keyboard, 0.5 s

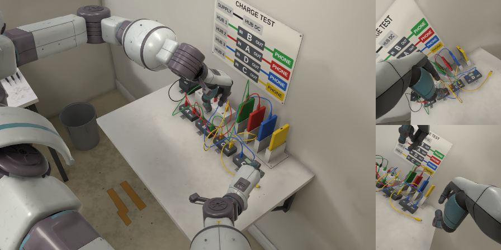R 200 930 622, 36 82 45, 51 -57 64, 11, tips 24 36 133, 26 80 135, 9 54 93. L 91 803 853, -4 100 5, -81 0 -59, 15, tips 21 -33 153, 23 -82 155, 8 -54 93. Base. Camera 1882, 0 73 69, 100 0 0

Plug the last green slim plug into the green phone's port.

L> d84 r11 w65 i12 j9 x8 thumb 0 -2 0 index 0 3 -1
